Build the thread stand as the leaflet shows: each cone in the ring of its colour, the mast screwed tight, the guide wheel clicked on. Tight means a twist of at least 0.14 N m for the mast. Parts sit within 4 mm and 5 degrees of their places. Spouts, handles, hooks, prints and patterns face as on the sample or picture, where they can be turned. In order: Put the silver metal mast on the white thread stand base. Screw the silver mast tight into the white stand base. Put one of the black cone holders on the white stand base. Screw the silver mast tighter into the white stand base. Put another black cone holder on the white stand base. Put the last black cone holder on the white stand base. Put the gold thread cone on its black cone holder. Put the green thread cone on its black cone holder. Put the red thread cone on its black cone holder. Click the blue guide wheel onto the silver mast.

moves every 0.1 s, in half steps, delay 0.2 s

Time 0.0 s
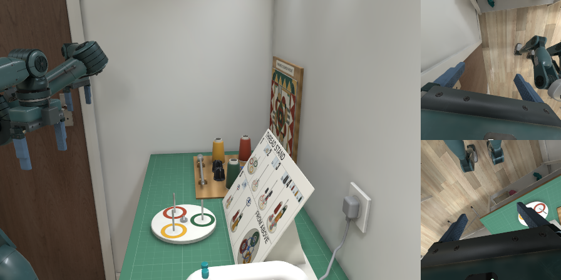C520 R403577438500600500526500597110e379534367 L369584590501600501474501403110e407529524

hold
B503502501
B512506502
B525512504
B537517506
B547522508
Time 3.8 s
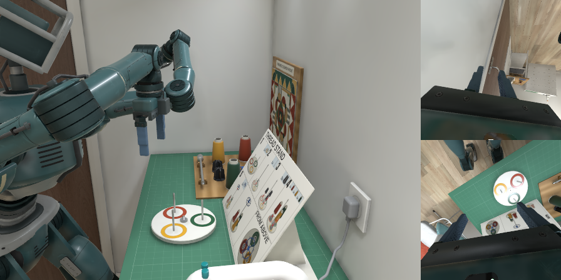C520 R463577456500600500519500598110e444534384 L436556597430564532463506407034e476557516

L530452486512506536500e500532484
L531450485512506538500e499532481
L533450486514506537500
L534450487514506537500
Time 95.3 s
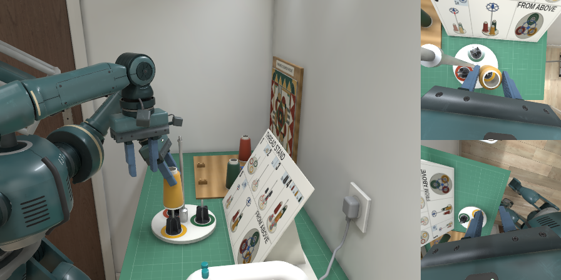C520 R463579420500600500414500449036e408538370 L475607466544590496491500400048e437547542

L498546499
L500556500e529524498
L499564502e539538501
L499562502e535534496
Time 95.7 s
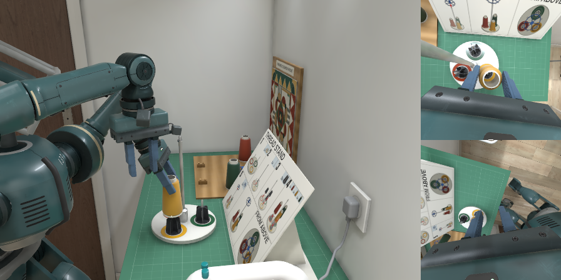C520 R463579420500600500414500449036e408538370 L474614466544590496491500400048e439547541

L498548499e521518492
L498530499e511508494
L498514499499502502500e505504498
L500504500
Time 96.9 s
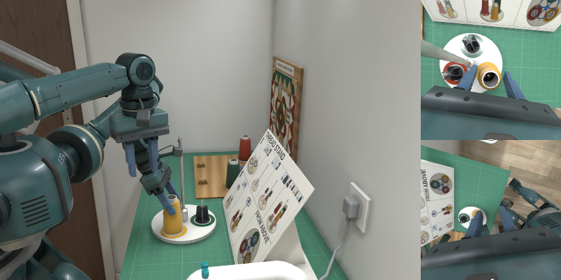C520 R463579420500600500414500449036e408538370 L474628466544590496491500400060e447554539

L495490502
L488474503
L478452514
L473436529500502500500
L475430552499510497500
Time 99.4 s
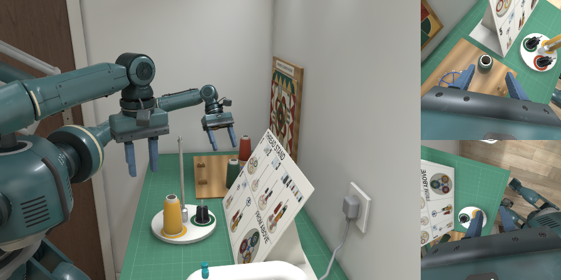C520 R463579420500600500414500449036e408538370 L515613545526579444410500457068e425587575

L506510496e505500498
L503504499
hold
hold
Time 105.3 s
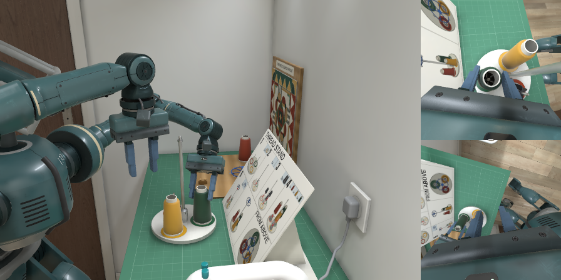C520 R463579420500600500414500449036e408538370 L492627477485579441403501526048e444577560

hold
L499498502
L503490508
L505478518
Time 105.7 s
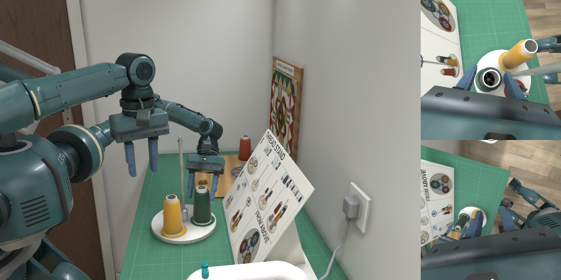C520 R463579420500600500414500449036e408538370 L492627477485579441404501526060e444577560

L510458536500496500500
L515444553500492500500
L518442570500482500500
L521450578500472500500
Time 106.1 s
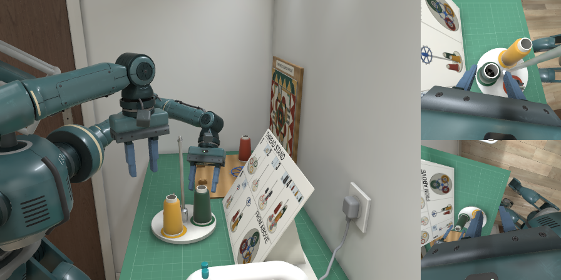C520 R463579420500600500414500449036e408538370 L493621483486579440403501524060e442576561

L521462578500464500500
L519472573500460500508
L518478570500460500500
L518480570500462500500
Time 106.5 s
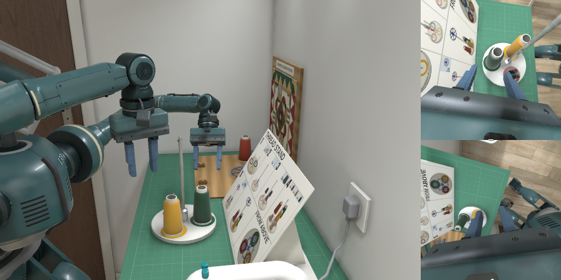C520 R463579420500600500414500449036e408538370 L497611499499579438400502504060e434578568

L519482573500462500500
L518484575500460500500
L518482575500460500500
L517482572500460500500
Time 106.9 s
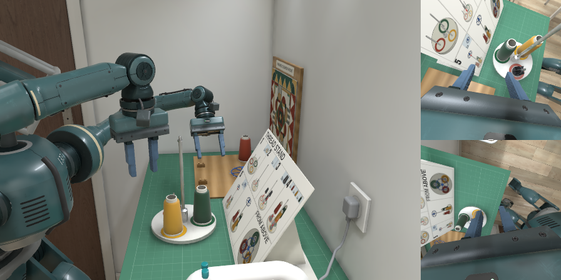C520 R463579420500600500414500449036e408538370 L501607514516579440403501475068e426584574

L518482575500460500500
L518484575500460500500
L518484575502460501500
L517484577500460500500
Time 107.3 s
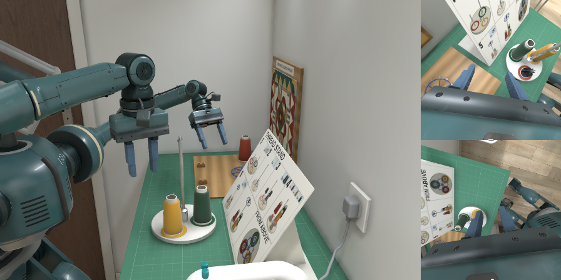C520 R463579420500600500414500449036e408538370 L504603529532578447414501449068e421590577

L517486577500460500500
L519488577500460500500
L519488577501460498500
L516490578501462498500
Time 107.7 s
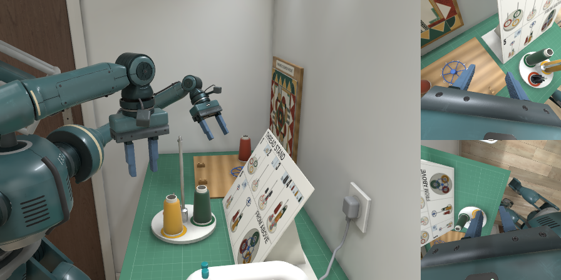C520 R463579420500600500414500449036e408538370 L508600545546579458432500426068e418594578

L516492578500462500500
L520494580500460500500
L521496578502460501500
L521500578502460501500
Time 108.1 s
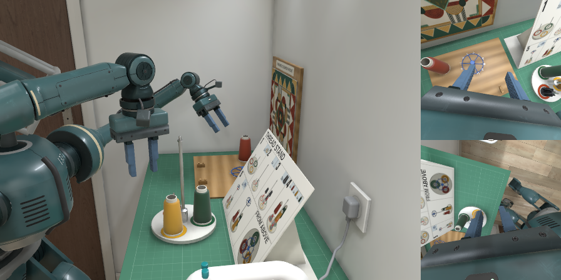C520 R463579420500600500414500449036e408538370 L511599562555578472456500410068e417596579

L521506576500460500500
L522512575500460500500
L522516575500460500500
L526522572501462498500
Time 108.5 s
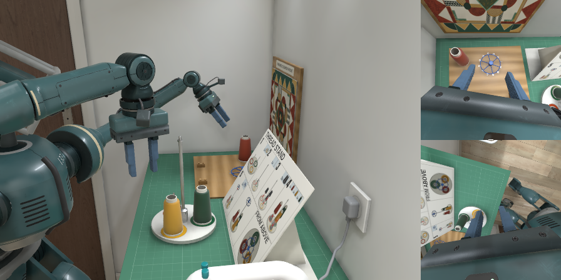C520 R463579420500600500414500449036e408538370 L516599578561579489483500401068e418594578

L529532569501462498500
L535542567500462500500e521486492
L542552557500468500500
L543560545502478501500
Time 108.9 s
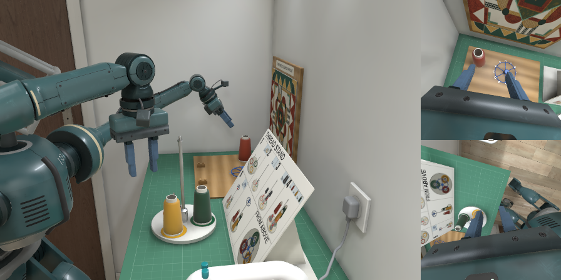C520 R463579420500600500414500449036e408538370 L521605593561579507511500401068e419591578

L537548529501488498500
L524534514
L514518504500500500500
L506510501
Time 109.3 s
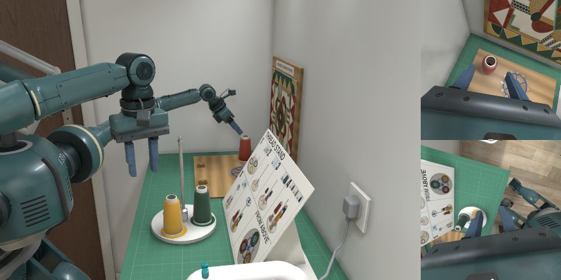C520 R463579420500600500414500449036e408538370 L529615601560579515525500403068e425588575

hold
hold
L500500500
hold
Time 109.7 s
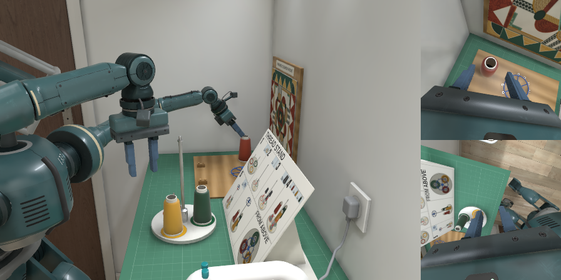C520 R463579420500600500414500449036e408538370 L531617602560579515525500403068e426587574

L502500501
L505506503
L512516503
L520528505
L527536508
L529542509
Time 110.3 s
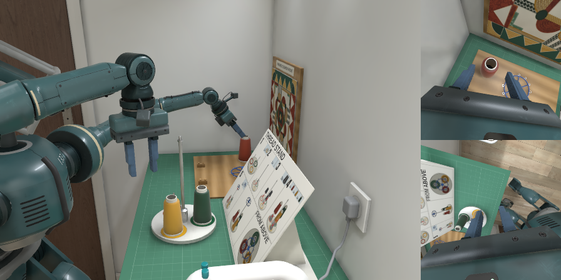C520 R463579420500600500414500449036e408538370 L532619602559579515525500403068e428587574

L530540507
L522530506
L516520503500500500476
L508510502
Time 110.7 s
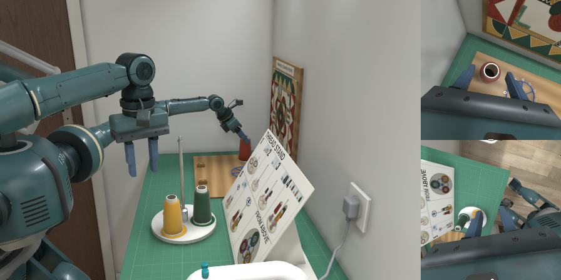C520 R463579420500600500414500449036e408538370 L538626604559579516525500403068e434586570

L504504500
hold
hold
L500488500
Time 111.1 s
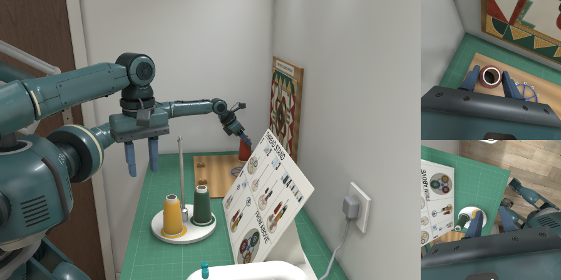C520 R463579420500600500414500449036e408538370 L540629604560579516525500403048e437586568

L498472499
L495442491500502500500
L487420481500506500500
L474410461501516498500
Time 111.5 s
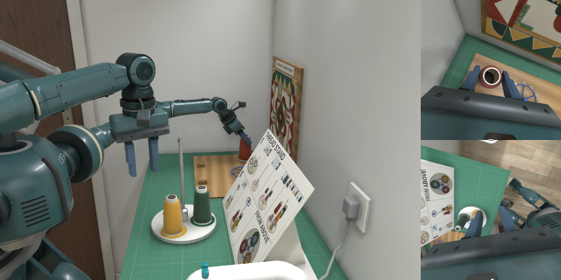C520 R463579420500600500414500449036e408538370 L540627604559579515525500403048e437586568

L462414445500524500500
L454424430500532500500
L452434420500538500500
L448442414500540500500
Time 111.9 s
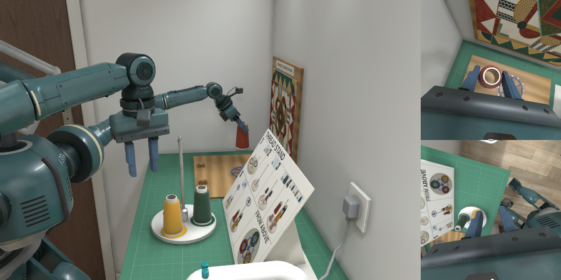C520 R463579420500600500414500449036e408538370 L535610597561579509515500401048e431582571

L445448410500540500500
L445454406500540500500
L444458403500540500500
L445466401499540502500
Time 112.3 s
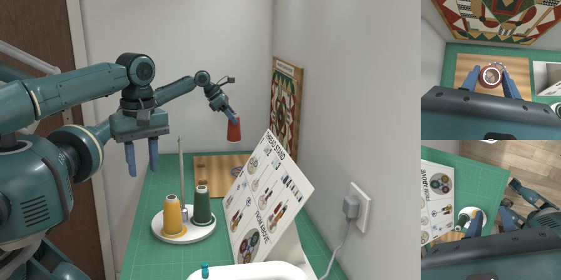C520 R463579420500600500414500449036e408538370 L524597580561579493488501401048e422585576

L441470399499540502500
L442474398499540502500
L442478398500540500500
L441484395500540500500
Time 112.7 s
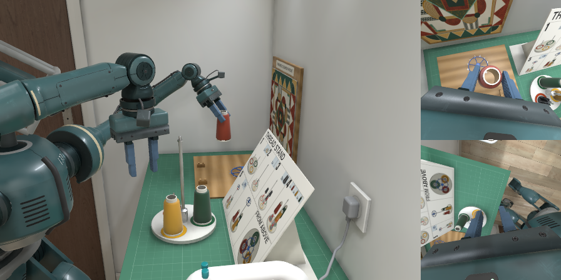C520 R463579420500600500414500449036e408538370 L513590560557579477461501408048e419589577

L441488395499540502500
L441494395499540502500
L439498394499540502500
L438504396500540500500
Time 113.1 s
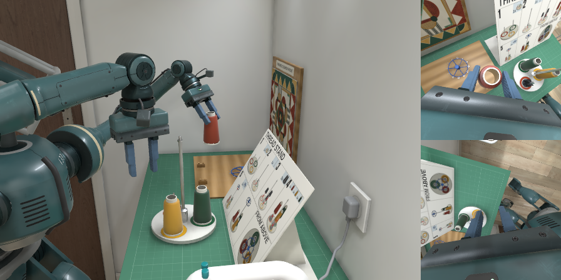C520 R463579420500600500414500449036e408538370 L501586539549579462437502422048e418590578

L439508399500542500500
L438516396499542502500
L439522399499540502500
L439532400499538502500
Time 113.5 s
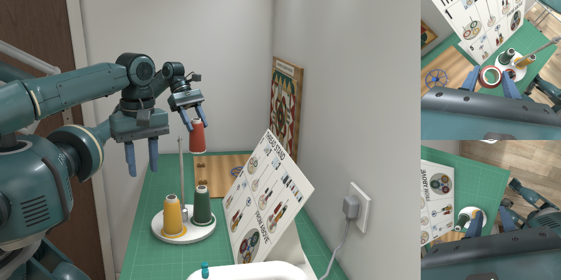C520 R463579420500600500414500449036e408538370 L488586517537579451418502443048e418588578

L441542408499534502500
L451554422499526502500
L460560439499518502500
L474554461499510502500
